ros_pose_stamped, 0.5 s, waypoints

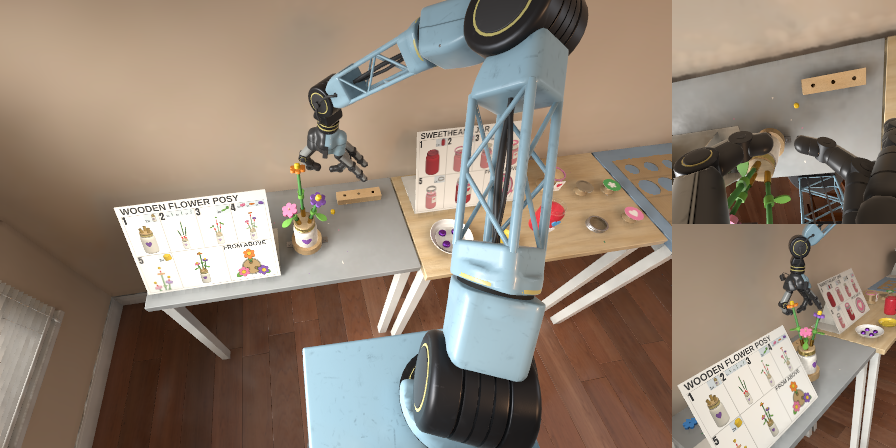R 754 129 229, 8 6 -100, -20 -98 -8, 24, tips 0 -25 158, 30 125 157, 0 23 160, -30 124 157. Base. Camera 12 194 981, 57 -8 -82, -13 -99 0
pose: {position: {x: 0.7541, y: 0.1286, z: 0.2286}, orientation: {x: -0.994, y: 0.101, z: -0.034, w: 0.035}}
gripper: {position: 0.0245}
thumb: {thumb_x: 0.0000, thumb_y: -0.0251, thumb_z: 0.1579}
index: {index_x: 0.0303, index_y: 0.1246, index_z: 0.1569}
middle: {middle_x: 0.0000, middle_y: 0.0227, middle_z: 0.1599}
ring: {ring_x: -0.0303, ring_y: 0.1243, ring_z: 0.1570}
base: {forward: 0.0000, left: 0.0000, turn_left: 0.000}

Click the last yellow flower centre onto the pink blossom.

pose: {position: {x: 0.7518, y: 0.1050, z: 0.0432}, orientation: {x: -0.992, y: 0.091, z: -0.082, w: -0.017}}
gripper: {position: 0.0248}
thumb: {thumb_x: 0.0000, thumb_y: -0.0253, thumb_z: 0.1579}
index: {index_x: 0.0303, index_y: 0.1239, index_z: 0.1575}
middle: {middle_x: 0.0000, middle_y: 0.0219, middle_z: 0.1598}
ring: {ring_x: -0.0303, ring_y: 0.1242, ring_z: 0.1569}
